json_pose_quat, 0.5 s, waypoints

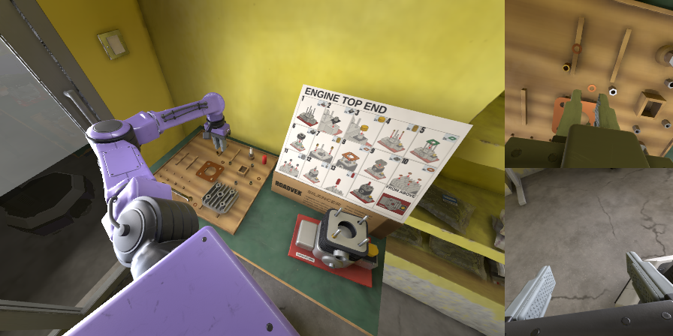R -101 -287 486, -82 0 -57, 0 100 0, 94. L 409 602 911, 0 -1 -100, 37 -93 1, 21. Base. Head 48 50. Camera 102 57 1488, 43 47 -77, 74 -68 0
{"right": {"position": [-0.101, -0.287, 0.486], "rotation": [0.464, 0.000, -0.886, -0.001], "gripper": 0.094}, "left": {"position": [0.409, 0.602, 0.911], "rotation": [0.006, 0.983, 0.186, -0.002], "gripper": 0.021}, "base": [0.000, 0.000, 0.000], "head": [0.829, 0.872]}

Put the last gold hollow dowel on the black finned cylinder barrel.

{"right": {"position": [-0.100, -0.287, 0.486]}, "left": {"position": [0.410, 0.650, 0.877], "rotation": [-0.001, 0.982, 0.186, 0.001]}, "base": [0.000, 0.000, -0.001]}
